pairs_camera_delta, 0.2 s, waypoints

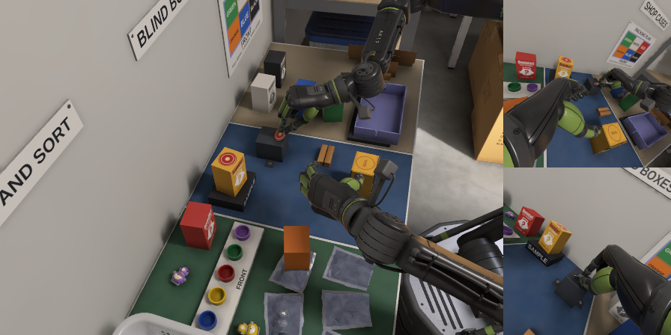R 78 -96 1002, -48 63 61, -88 -29 -38, 0, tips 15 38 124, 17 50 125, 6 45 63, -10 42 56, -22 42 51. L 170 11 832, 33 -31 89, 94 22 -27, 72, tips 15 -3 124, 21 -90 125, 4 -90 126, -13 -91 122, -28 -92 108. Base. Camera 789, -7 -65 -75

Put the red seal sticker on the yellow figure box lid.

R: position x=-4 y=-5 z=-6 rotation rx=-0.2 ry=-0.8 rz=+0.8 thumb thumb_x=+0 thumb_y=+6 thumb_z=-2 index index_x=+0 index_y=-3 index_z=-1 middle middle_x=+0 middle_y=+0 middle_z=+1 ring ring_x=+0 ring_y=+1 ring_z=+0 little little_x=+1 little_y=-1 little_z=+0 | L: position x=+0 y=+0 z=+0 rotation rx=+0.3 ry=-0.1 rz=+0.3 grip=+1 thumb thumb_x=+0 thumb_y=+0 thumb_z=+0 index index_x=+0 index_y=+0 index_z=+0 middle middle_x=+0 middle_y=-1 middle_z=+0 ring ring_x=+0 ring_y=+0 ring_z=+0 little little_x=+0 little_y=+0 little_z=+0 | base forward=+0 left=+0 turn_left=+0.0
